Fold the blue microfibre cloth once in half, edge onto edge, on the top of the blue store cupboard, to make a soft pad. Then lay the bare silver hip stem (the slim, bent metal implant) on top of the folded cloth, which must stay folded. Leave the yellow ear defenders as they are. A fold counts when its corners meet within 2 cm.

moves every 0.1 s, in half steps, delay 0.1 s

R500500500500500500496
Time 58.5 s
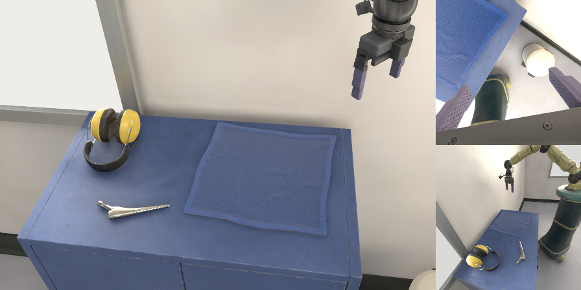C543 R577644446500600500581500559110e581558373

R489502496500502500500
R474508491500506500492
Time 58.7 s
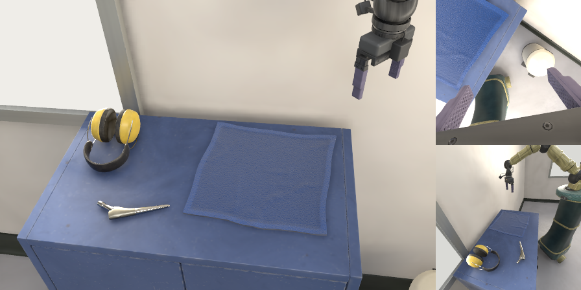C543 R576645446500600500581500558106e580558373

R452516484500510500500
R429522476500514498491
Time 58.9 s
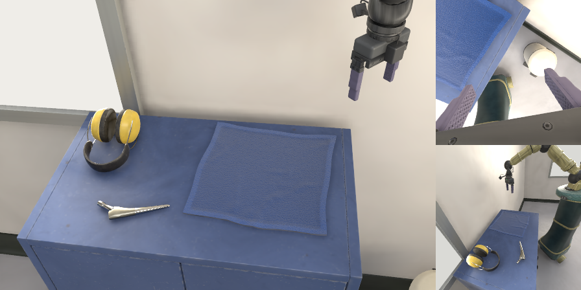C543 R572646444500600500583500555098e578557372

R415526473500518498500
R406530471502520498491
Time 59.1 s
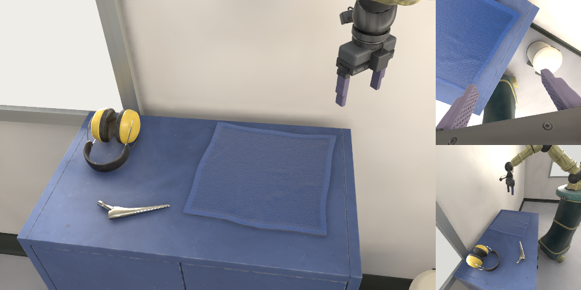C543 R563649441500600500587500550089e572557371

R405532469502522498500
R405532469500522500491
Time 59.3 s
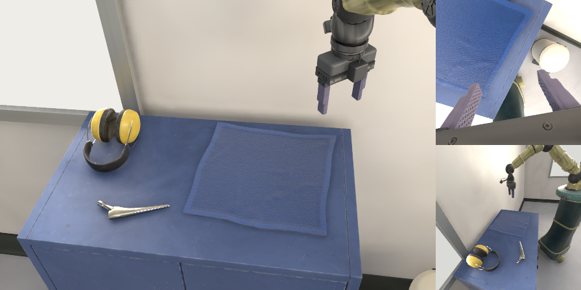C543 R552653438501600501591498542080e565557370

R405530469500520500500
R408530471500520498491
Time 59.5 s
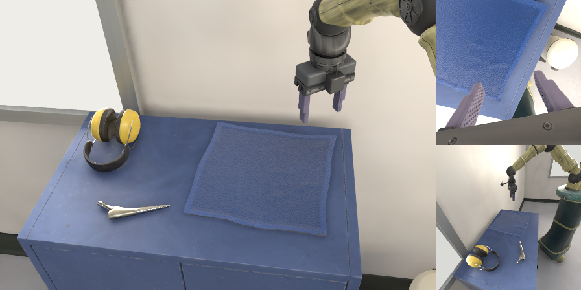C543 R542656435501600500594498535071e559558369

R406530471500520498500
R404532471500520500491
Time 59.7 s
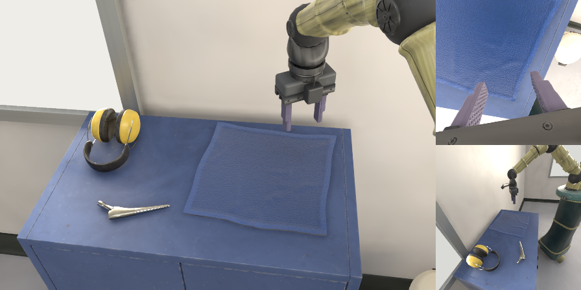C543 R532659431502600500596498528062e552560368

R406532471502520500500
R405530469502520498491
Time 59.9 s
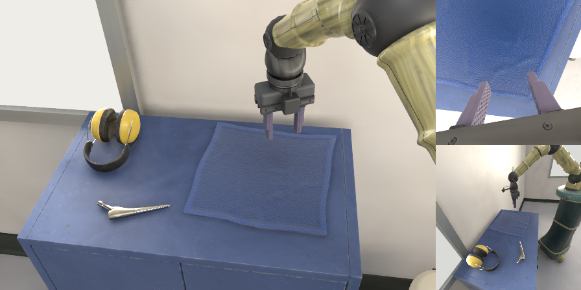C543 R522663428502600500598498520053e545563366

R405530467500520498500
R405530469500520500491
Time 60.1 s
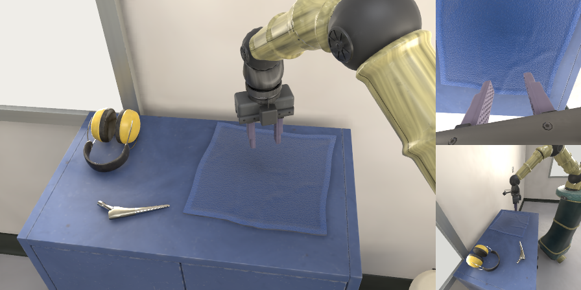C543 R512666424503600500599497513044e538566364

R408532471500520500500
R408534471500522500491
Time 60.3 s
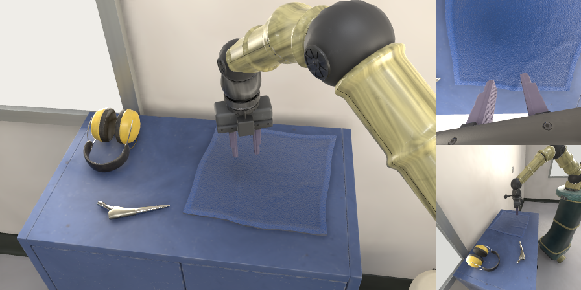C543 R502670421504600500600496505035e532570363

R408538471502522498500
R412542472502522498500
